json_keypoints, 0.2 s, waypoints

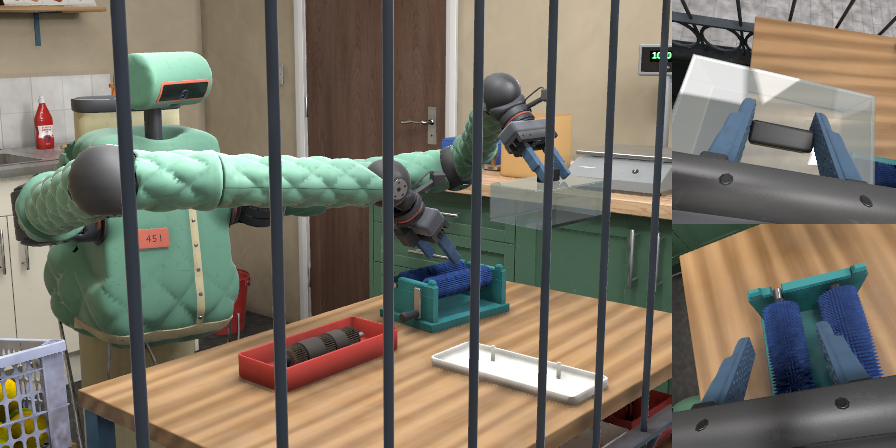R 607 380 111, -11 67 -73, 99 16 0, 58. L 655 616 252, 68 11 -72, 16 -99 0, 52. Base. Camera 2033 -665 522, -85 49 -20, 50 87 -1
{"right": {"points": [620.4, 299.5, 198.6, 568.6, 373.9, 110.8, 645.7, 386.5, 110.7]}, "left": {"points": [573.0, 602.3, 338.7, 660.7, 580.6, 251.9, 649.3, 651.4, 252.3]}, "base": [0.0, 0.0, 0.000]}

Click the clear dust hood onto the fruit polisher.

{"right": {"points": [624.1, 279.8, 242.1, 565.8, 353.1, 154.3, 655.6, 367.8, 154.1]}, "left": {"points": [571.9, 588.8, 338.6, 658.8, 572.0, 251.9, 649.0, 632.9, 252.2]}}
